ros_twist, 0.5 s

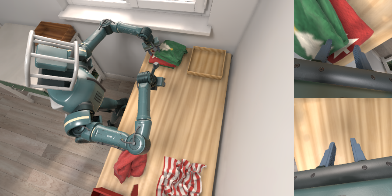R 488 -70 185, 38 25 -89, 84 -50 21, 36. L 542 255 79, 19 5 -98, -98 6 -19, 52. Base. Camera 401 -562 1045, -1 45 -89, 95 -26 -14

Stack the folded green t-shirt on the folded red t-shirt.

right_twist: {linear: {x: 0.000, y: 0.000, z: 0.000}, angular: {x: 0.00, y: 0.00, z: 0.00}}
right_gripper: {position: 0.036}
left_twist: {linear: {x: 0.000, y: 0.000, z: -0.033}, angular: {x: 0.00, y: 0.00, z: 0.00}}
left_gripper: {position: 0.052}
cmd_vel: {linear: {x: 0.000, y: 0.000}, angular: {z: 0.000}}
